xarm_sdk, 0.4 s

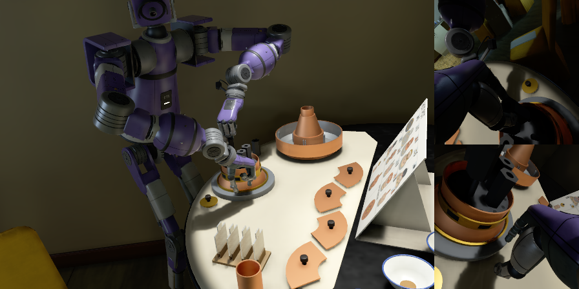R 441 -38 66, 0 -1 -100, 11 99 -1, 27, tips 14 18 124, 15 75 126, 6 43 74, -10 40 66. L 341 20 189, 0 0 -100, -33 94 0, 14, tips 15 -26 124, 15 -65 125, 7 -45 64, -10 -42 56. Base. Camera 1248 -812 712, -70 60 -40, 69 71 -14
right.set_servo_cartesian([440.5, -37.8, 65.9, -179.6, 0.0, 173.9])
right.set_gripper_position(236)
right.move_thumb(14.4, 17.6, 124.2)
right.move_index(14.8, 75.5, 125.6)
right.move_middle(5.8, 43.1, 74.4)
right.move_ring(-10.0, 40.0, 65.8)
left.set_servo_cartesian([340.8, 19.9, 188.6, 179.8, 0.0, -160.5])
left.set_gripper_position(120)
left.move_thumb(14.9, -26.2, 124.3)
left.move_index(15.0, -64.8, 125.2)
left.move_middle(6.8, -44.7, 63.6)
left.move_ring(-9.8, -42.5, 56.4)
base.move(0.0, 0.0, 0.0)

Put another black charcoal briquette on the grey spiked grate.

right.set_servo_cartesian([440.4, -37.7, 65.9, -179.6, 0.0, 174.0])
right.set_gripper_position(237)
right.move_thumb(14.5, 17.3, 124.2)
right.move_index(14.7, 75.4, 125.6)
right.move_middle(5.7, 43.1, 74.6)
right.move_ring(-10.0, 40.3, 65.5)
left.set_servo_cartesian([342.3, 18.5, 188.0, 179.8, 0.5, -160.0])
left.set_gripper_position(0)
left.move_thumb(16.9, -46.9, 118.3)
left.move_index(18.0, -45.6, 118.5)
left.move_middle(6.8, -44.7, 63.5)
